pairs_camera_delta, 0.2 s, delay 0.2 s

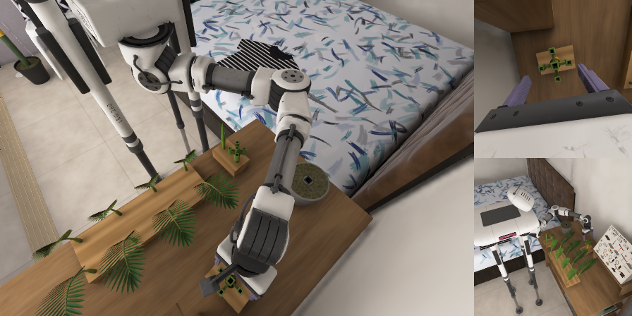R -2 266 487, -18 66 73, -74 -57 34, 92. Base. Camera 754, 2 -52 -85

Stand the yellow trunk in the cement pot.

position x=-9 y=+22 z=+26 rotation rx=-0.4 ry=+0.0 rz=+0.5 | base forward=+0 left=+0 turn_left=+0.0
